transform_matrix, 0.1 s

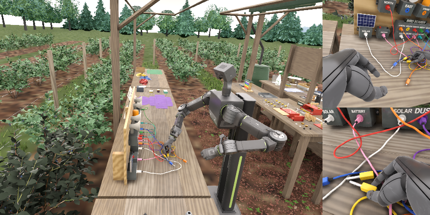R 467 65 813, -14 67 -73, 98 -2 -20, 2, tips 13 28 104, 13 48 105, 6 37 55, -8 33 50, -18 34 45. L 270 373 1021, -5 -75 -66, -98 -9 18, 11, tips 13 -22 104, 13 -56 105, 5 -36 62, -8 -33 55, -18 -33 50. Base. Camera 653 1483 1739, -7 -93 -35, -100 6 5
right matrix: 0.150 0.979 -0.135 0.467 0.743 -0.021 0.669 0.065 0.653 -0.200 -0.731 0.813; gripper: 0.002; thumb: 0.013 0.028 0.104; index: 0.013 0.048 0.105; middle: 0.006 0.037 0.055; ring: -0.008 0.033 0.050; little: -0.018 0.034 0.045
left matrix: 0.197 -0.979 -0.051 0.270 -0.655 -0.092 -0.750 0.373 0.730 0.181 -0.659 1.021; gripper: 0.011; thumb: 0.013 -0.022 0.104; index: 0.013 -0.056 0.105; middle: 0.005 -0.036 0.062; ring: -0.008 -0.033 0.055; little: -0.018 -0.033 0.050
base: 0.000 0.000 0.000

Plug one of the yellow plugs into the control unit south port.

right matrix: 0.170 0.978 -0.125 0.467 0.726 -0.038 0.687 0.065 0.667 -0.207 -0.716 0.836; gripper: 0.000; thumb: 0.015 0.048 0.097; index: 0.017 0.030 0.097; middle: 0.006 0.037 0.054; ring: -0.008 0.034 0.048; little: -0.018 0.034 0.044
left matrix: 0.196 -0.979 -0.051 0.270 -0.656 -0.093 -0.749 0.373 0.729 0.181 -0.661 1.021; gripper: 0.012; index: 0.013 -0.057 0.105; little: -0.017 -0.033 0.050
